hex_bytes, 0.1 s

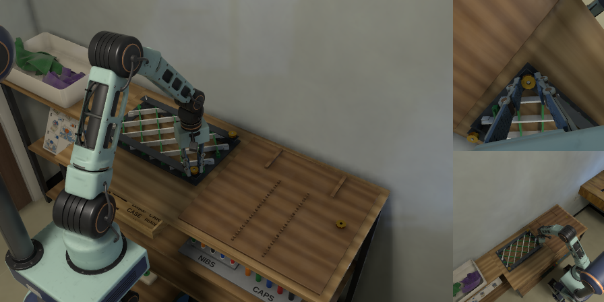R -108 1089 1113, 0 100 1, -92 0 -39, 28. Base. Camera 1147, 0 67 74, 100 0 0

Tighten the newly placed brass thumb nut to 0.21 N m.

8008008007FF801AA0FFF800800800
